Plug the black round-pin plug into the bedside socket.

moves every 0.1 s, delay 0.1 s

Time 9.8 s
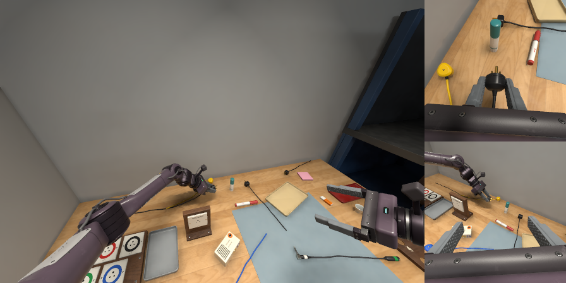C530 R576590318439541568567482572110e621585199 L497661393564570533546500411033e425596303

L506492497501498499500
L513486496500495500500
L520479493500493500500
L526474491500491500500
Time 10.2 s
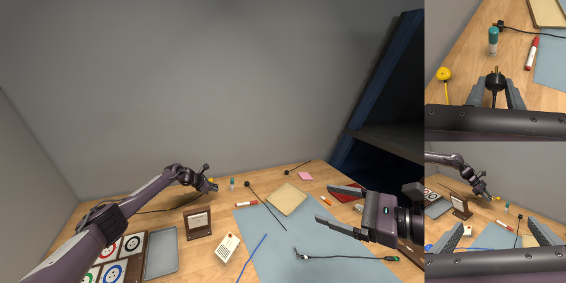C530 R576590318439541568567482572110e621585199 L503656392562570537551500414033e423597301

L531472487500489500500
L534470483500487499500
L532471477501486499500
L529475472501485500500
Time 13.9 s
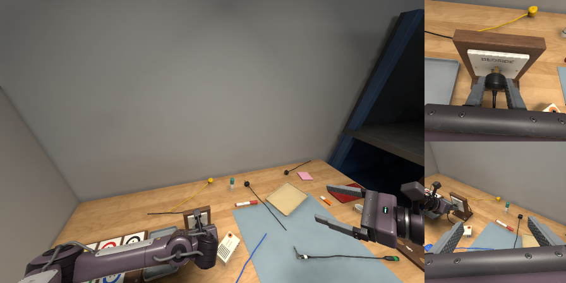C530 R576590319439541568567482572110e621585200 L482658338481570569596500526033e404609282

L496500509
L496500511
L496500513
L495500515
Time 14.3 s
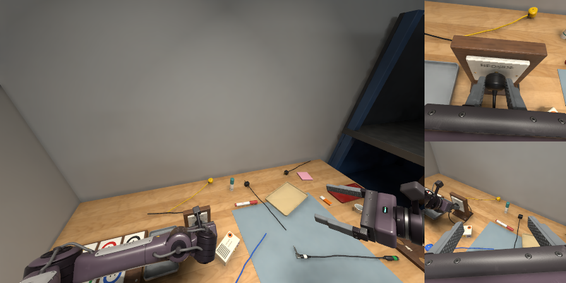C530 R576590319439541568567482572110e621585201 L481658341481571568596500526033e404610282

L495500515
L495500515
L495500514
L496500510
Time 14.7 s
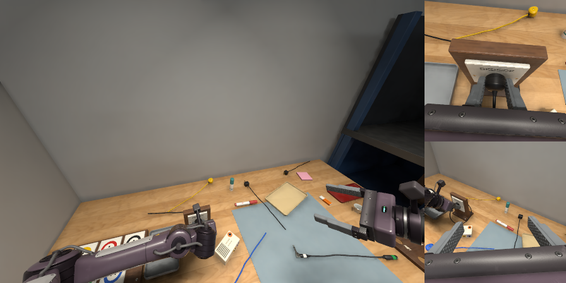C530 R576589320439540568567482572110e621585202 L481658343482571568597501526033e405611282

L497500505501499500500
L498500501
L499500498
L499500498
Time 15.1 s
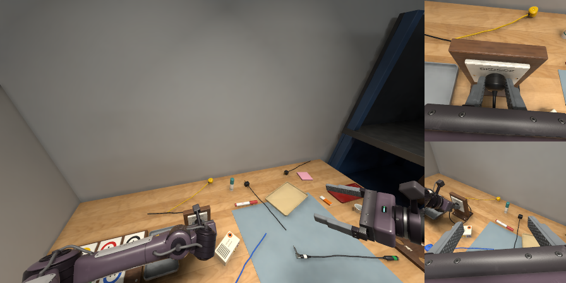C530 R576590319439541568567482572110e622585200 L481658341482571568597500526033e405611280

hold
hold
hold
L499500498500499500529
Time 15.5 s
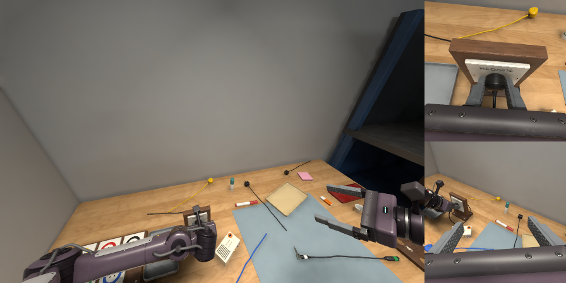C530 R576590319439541568568482572110e621585200 L481658341481571568597500526033e404610280

hold
hold
hold
hold
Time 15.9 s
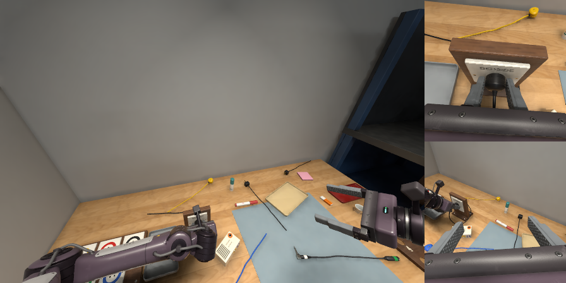C530 R576590319439541568567482572110e621585199 L481658340481571568596501527043e405610280

hold
L499499499
L501495495
L502489490
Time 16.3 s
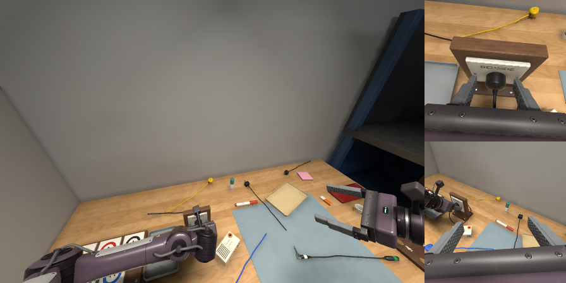C530 R576590319439541568567482572110e621585200 L481658340481571568596501527062e405611280

L503484483e500502497
L504481478
L505478474
L506476472
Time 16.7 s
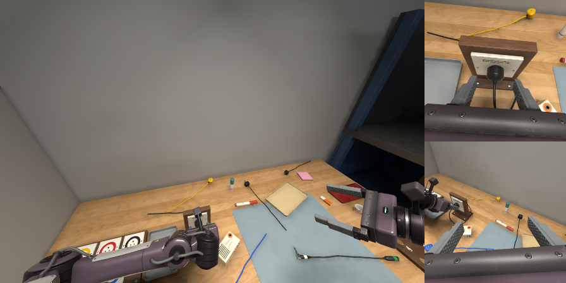C530 R576590319439541568567482572110e621585200 L483651332481571568596500527062e405612279

L506477473
L505480476
L504484481
L503488486
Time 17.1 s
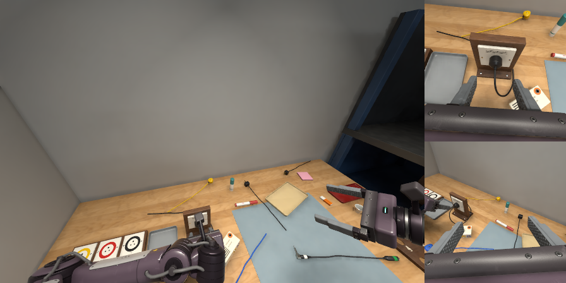C530 R576590319439541568567482572110e621585200 L486641322481571568596500527062e408615278

L501494492
L499498497
hold
hold
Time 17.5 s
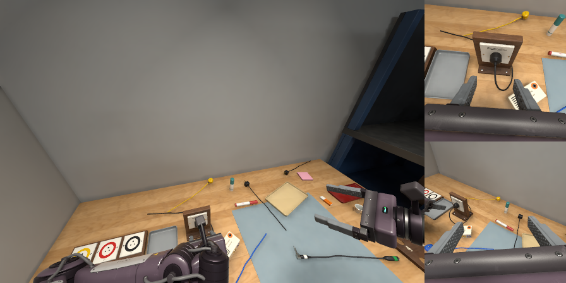C530 R576590319439541568567482572110e621585200 L487639319481571568596501527062e409615278

hold
hold
hold
hold
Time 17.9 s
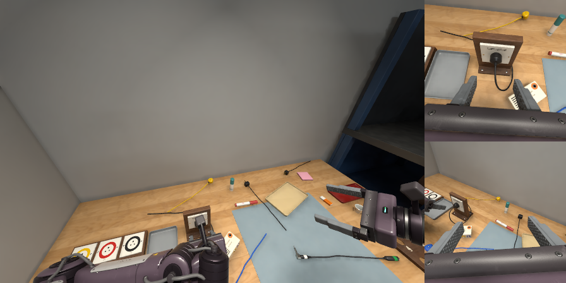C530 R576590319439541568567482572110e621585200 L487639319481571568596501527062e409615278

hold
hold
hold
hold
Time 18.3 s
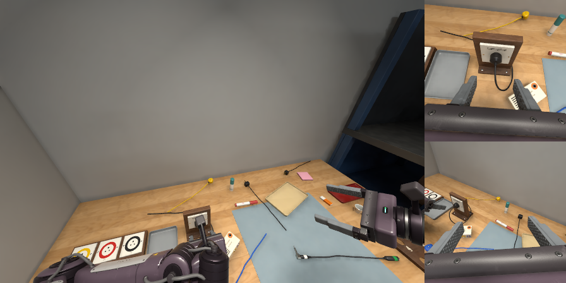C530 R576590319439541568567482572110e621585200 L487639319481571568596501527062e409615278

done
